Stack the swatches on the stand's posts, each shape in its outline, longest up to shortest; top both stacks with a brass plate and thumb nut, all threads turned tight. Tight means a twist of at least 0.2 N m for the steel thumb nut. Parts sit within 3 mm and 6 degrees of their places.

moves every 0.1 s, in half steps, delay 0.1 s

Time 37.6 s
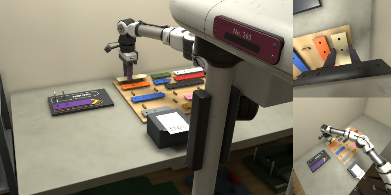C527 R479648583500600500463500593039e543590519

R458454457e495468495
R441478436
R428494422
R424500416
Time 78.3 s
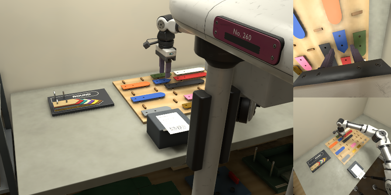C527 R521645584500600500463500593050e580587515

R498524499
R498532499
R498528499500498500500
R498522499
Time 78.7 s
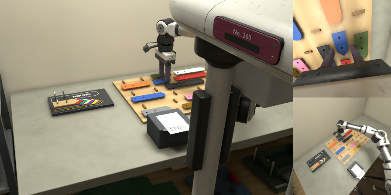C527 R520651584500600500463500593050e580590516

R500514500
hold
hold
R500500500500500500479
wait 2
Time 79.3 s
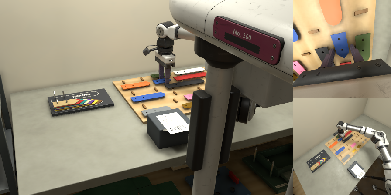C527 R520653584500600500462500593050e580591516

hold
hold
hold
R500496500
R500486500e501486498
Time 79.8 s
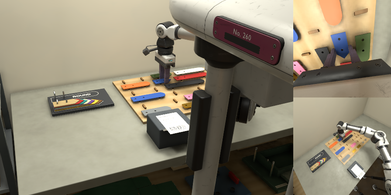C527 R520653584500600500462500593039e580591516

R498472499e496480501
R491454493e496474499
R479446486e492472500
R454456472e485474500
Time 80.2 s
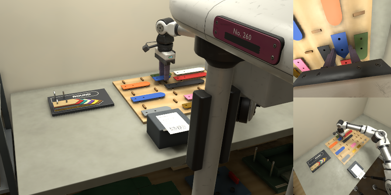C527 R519646583500600500462500593039e580586516

R431476456e476486506
R416492445e469492508
R408498443e460496510
R405500440e456496508
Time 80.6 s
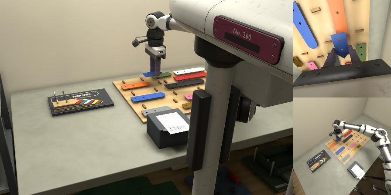C527 R505641574500600500462500593039e574584517

R403500439e450498509
R405500440500502500500e446496508
R407500441e442498507
R407500441e436498505
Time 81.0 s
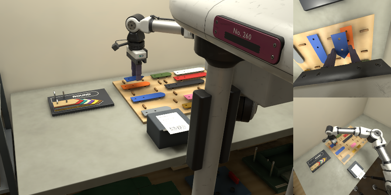C527 R485641561500600500463500593039e563583518

R404500442e433498502
R404500442e430496499
R405500440e428500496
R405500440e425504493
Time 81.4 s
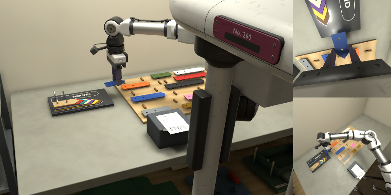C527 R465641549500600500463500593039e548582518

R406500442e420502490
R406500442e419502486
R407500441e418502481
R407500441e415504476
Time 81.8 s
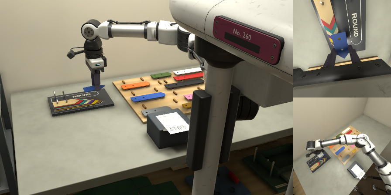C527 R445641537500600500463500593039e531583515

R411502446e416504472
R424502454
R440504462
R459506474
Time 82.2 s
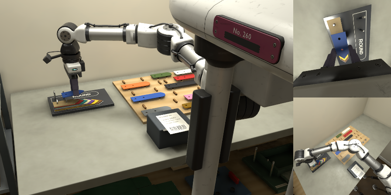C527 R428642526500600500463500593039e516584510

R477508485500502500500
R489506495
R496502499
hold
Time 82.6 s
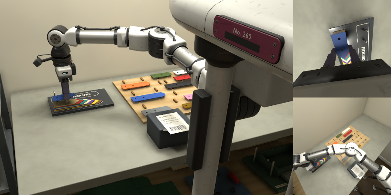C527 R424643523500600500464500593039e512585508

hold
hold
R500500500499500504500
R500500500498500508500
R502498501497500510500
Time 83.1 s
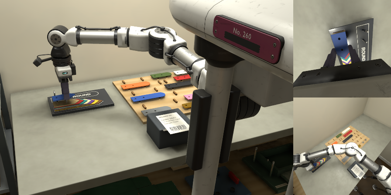C527 R423643523498600499464500593039e514586509

R502498501497500510500
R500500500
hold
hold
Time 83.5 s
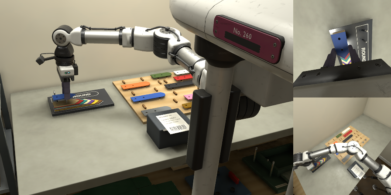C527 R424643523494600498464499593039e517586510

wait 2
R500504500
R498510499
R498512499
R500512500
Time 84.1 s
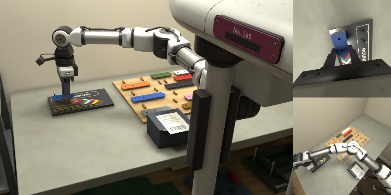C527 R423644523494600498464499593039e516587510

R500512500e500500500
R500512500e498498499
R500510500
R500510500
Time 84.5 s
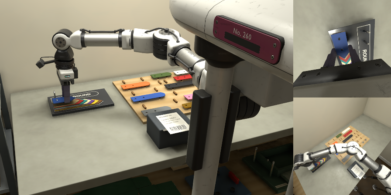C527 R423646523494600498464499593039e516587510

R500512500
R500512500500500500511
R500508500
hold
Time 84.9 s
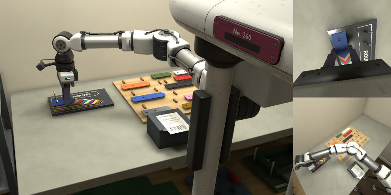C527 R423649523494600498464499593039e516589511

hold
hold
hold
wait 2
R502488501
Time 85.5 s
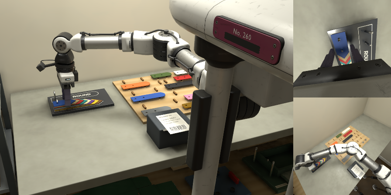C527 R423649523494600498464499593050e516589511

R506474502
R522464510
R543464518
R568476532e566480523
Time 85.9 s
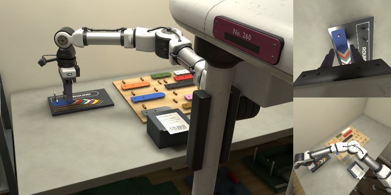C527 R428643525494600498464499593050e521586512

R589490539e582484527
R600498545e592492526
R602500545499498498500e592496520
R602500545e589498515
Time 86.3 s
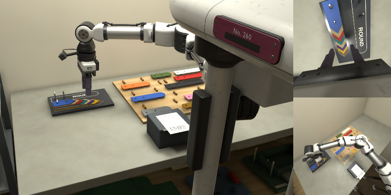C527 R447641534494600499464499593050e540583517

R602500545e587496510
R602500545501500498500e586496505
R602502545501500496500e581494500
R602500545
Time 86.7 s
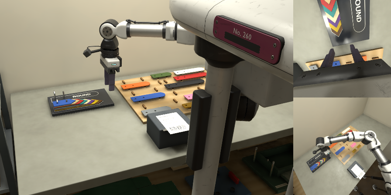C527 R468641543495600499463499593050e558583519

R602500545
R602500545501500498500e576500490
R600500545e570494486
R600500545e566498485
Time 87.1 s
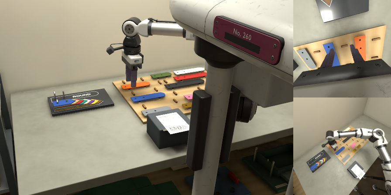C527 R489641553497600499463499593050e574583516

R600500545499500498500e565502483
R602500545e559498481
R602500545501500496500
R602500545
